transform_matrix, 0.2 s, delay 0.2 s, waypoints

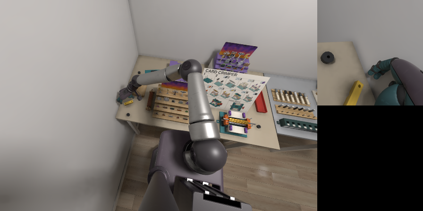R 381 492 61, 14 10 -99, -58 82 0, 84, tips 15 -3 125, 23 96 126, 6 96 125, -10 40 66, -21 39 59. Base. Camera 3 168 880, 42 8 -90, 19 -98 0
matrix: -0.806 -0.576 0.139 0.381 -0.567 0.818 0.099 0.492 -0.171 0.000 -0.985 0.061; gripper: 0.084; thumb: 0.015 -0.003 0.125; index: 0.023 0.096 0.126; middle: 0.006 0.096 0.125; ring: -0.010 0.040 0.066; little: -0.021 0.039 0.059
base: 0.000 0.000 0.000

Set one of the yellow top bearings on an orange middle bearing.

matrix: -0.805 -0.576 0.141 0.381 -0.567 0.818 0.099 0.492 -0.172 0.000 -0.985 0.018; middle: 0.006 0.097 0.125
